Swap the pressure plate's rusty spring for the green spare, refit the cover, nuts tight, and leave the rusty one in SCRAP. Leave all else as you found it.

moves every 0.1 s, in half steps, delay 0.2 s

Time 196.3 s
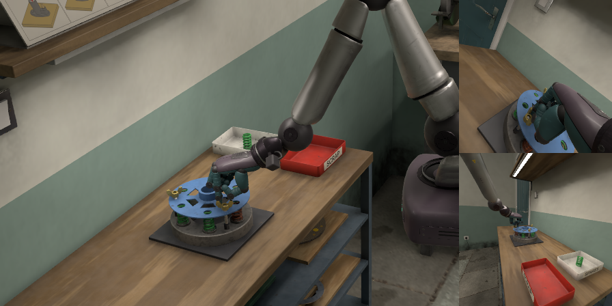C526 R473715625465594498408466518000t521544580i517546624m506544574r490540566l478538559e564603641

R507498483i499504501
Ri499505501
hold
hold
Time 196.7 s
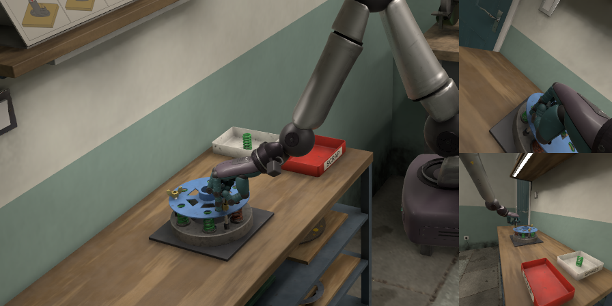C526 R474715620465594498408466518000t521544580i517548625m506544574r490540566l478538559e563603637

R526498496i499504501
R547498496
R559498513
R555498535
R529498557i500501500
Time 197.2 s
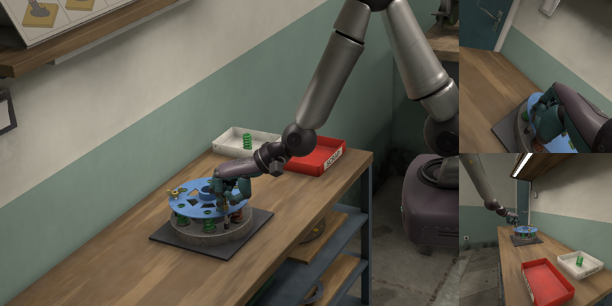C526 R476715619465594497408466518000t521544580i517551625m506544574r490540566l478538559e564602637

R501498564i499500500
R467498553i500501500
R445498534i499502500
R442498497
